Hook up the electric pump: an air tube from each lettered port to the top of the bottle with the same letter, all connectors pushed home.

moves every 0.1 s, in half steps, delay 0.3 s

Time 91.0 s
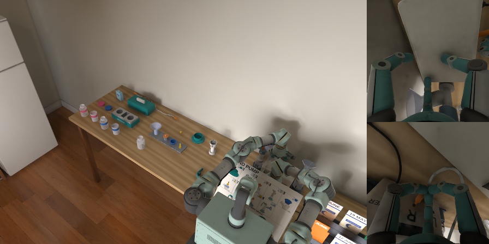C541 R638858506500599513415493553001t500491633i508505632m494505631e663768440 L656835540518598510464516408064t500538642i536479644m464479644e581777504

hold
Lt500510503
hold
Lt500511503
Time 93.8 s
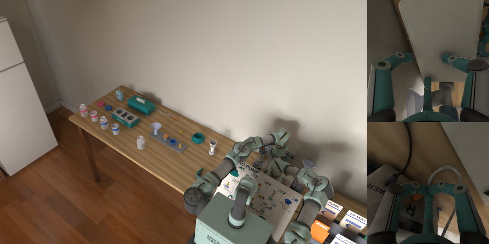C541 R640858509505598517406499534001t500492633i508506632m495506631e662768441 L656835540519598510465516408065t500539642i536479644m464479644e582778504

R515496523
R515496523
hold
L497526501t500517504
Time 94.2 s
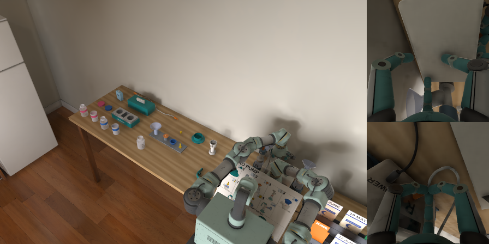C541 R641858510507598519404501527001t500493633i508506632m495506631e662768441 L656835540519598510465516408065t500539642i536479644m464479644e582778504

hold
Lt500518504
hold
R512498517 L496528503t500519503
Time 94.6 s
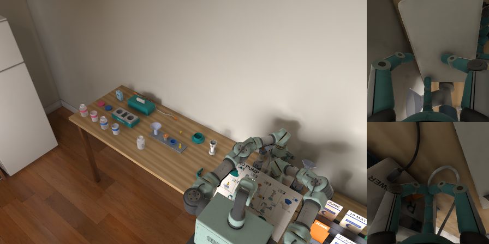C541 R641858510506598519404501527001t500493633i508506632m495506631e661769442 L656835540519598510465517408064t500538642i536479644m464479644e582778504

R511498519 L496532503
R512498521 Lt500520503
hold
R514498522 L498532504
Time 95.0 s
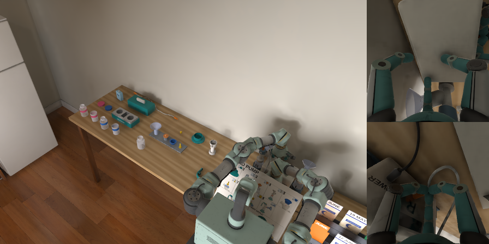C541 R641858510507598519404501527001t500493633i508506632m495506631e661769442 L656835540519598510465517408064t500538643i536479644m464479644e582778504

Lt500521503
R514498522 Lt500522503
hold
hold
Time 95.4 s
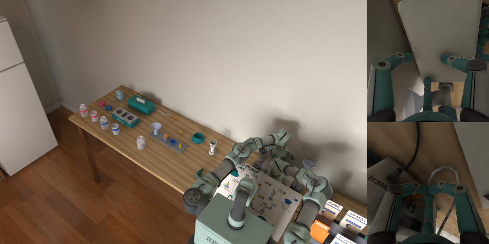C541 R641858510506598519404501527001t500493633i508506632m495506631e661769442 L656835540519598510465517408064t500537642i536479644m464479644e582778504

R506498510t500521481i473483470m523484474 L498530504t500523504
R500498500501500498500t500503498i490493493m507493496 L498528504500500500500
R496498498t500479509i517508509m481508511 L499522502
Rt500469509i528515510m470515512 L498518499t500523504
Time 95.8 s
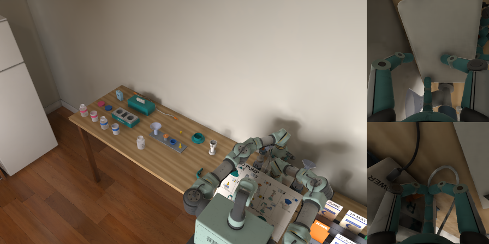C541 R641858510506598519404501527001t500493633i508506632m495506631e661769442 L656836540519598510465517408064t500537642i536479644m464479644e582779503

R494498499t500465508i534517510m465519511 L498510495t500522503
R489494495t500480503i524513505m481510504 L497500492
R487478496t500495501i507504501m490505501 L496488489
R487468494i499500500m494502500 L495474487t500519502
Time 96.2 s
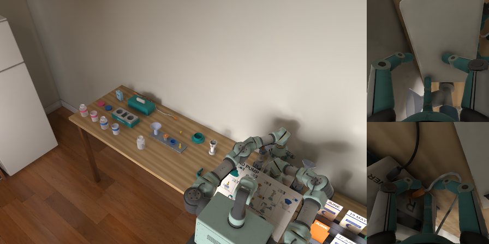C541 R641858511507598520404502528042t500469642i525515641m476515642e661768442 L656835541519598508465515407066t500540643i536479644m464479644e582778504

R489454490i496498499m495501500 L494458486505502498500t500512501
R495444482m498500500 L495438488506500496500t500496500
R504420478m502499500 L492418489506500496500t500485499
R514398471 L492404489507500495500t500484499
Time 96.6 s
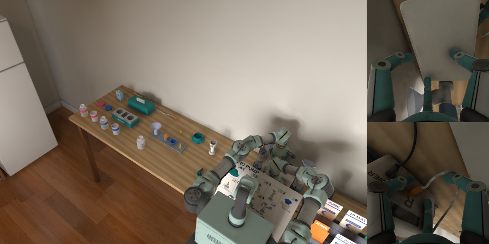C541 R639855510507598520404502527069t500459643i538522644m462522644e661766442 L656833540518598509465515408078t500559645i536479644m464479644e580776505

R524374469m503499500 L490392488507500495500t500489499
R526368470 L491390487508500493500t500495499
R519400478 L492418489
L493456492504500497500
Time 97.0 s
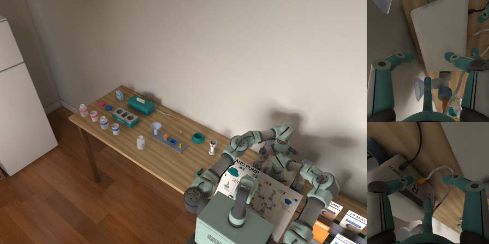C541 R640842507507598520404502527067t500459643i536521643m463521644e662757437 L656820539521597513465520408069t500544644i536479644m464479644e577768506

hold
hold
hold
hold
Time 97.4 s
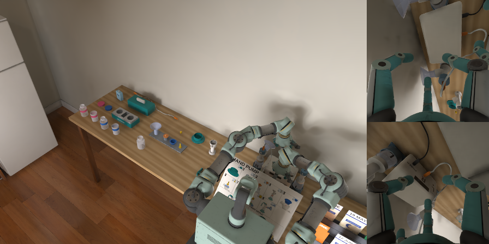C541 R643827503507598520404501527066t500459643i536521643m464521644e664747430 L655808537523596516466524409067t500541644i536479644m464479644e574760505

hold
R496496494 L494496495
R496496494 L493498496
hold
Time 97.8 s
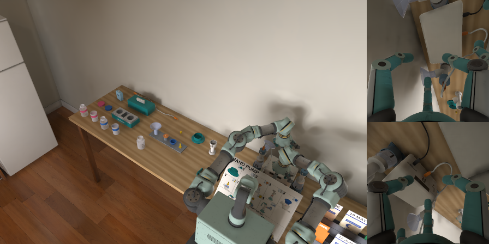C541 R643827504507598519404502527066t500459643i536521643m464521644e664747430 L655808538523596516465524409067t500541644i536479644m464479644e574760505

L495498497
hold
hold
R506468492t500502498i497499497m502499497 L488468497t500498498i498501497m502502497
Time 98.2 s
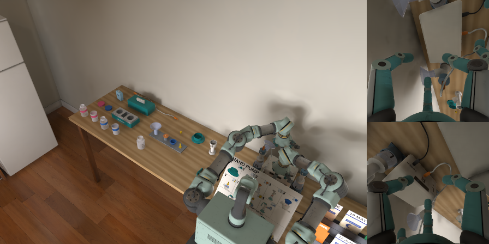C541 R643827503507598520404502527066t500459643i536521643m464521644e664747429 L654808538523596516466524409067t500541644i536479644m464479644e574759505

R514438485t500506494i490494489m509494489 L480440499t500494494i491505489m509506489
R527402477t500512490i490494490m510494490 L461412508t500488489i490506489m510506489
R534388467t500511492i491494494m509494493 L444406515t500489492i491505493m509505493
R543378461i498499498m502499497e502444445 L423410529t500493495i498501498m502501498
